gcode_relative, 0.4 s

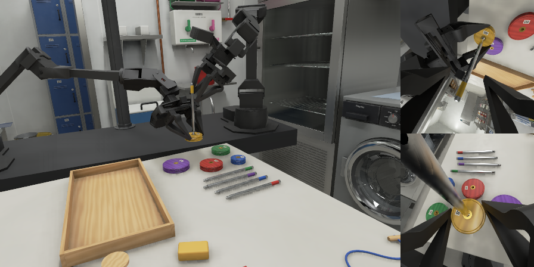R 314 142 70, 63 30 -72, 46 -88 4, 47. L 314 153 181, -19 -66 -73, 98 -6 -20, 53. Camera 1004 -85 294, -90 32 -29, 35 94 -5

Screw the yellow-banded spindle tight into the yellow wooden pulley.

T1 G91 G1 X0.0 Y0.1 Z0.3 A0.0 B0.0 C0.0 S41.7
T2 G91 G1 X-0.8 Y-3.7 Z10.1 A24.5 B18.9 C38.2 S52.7
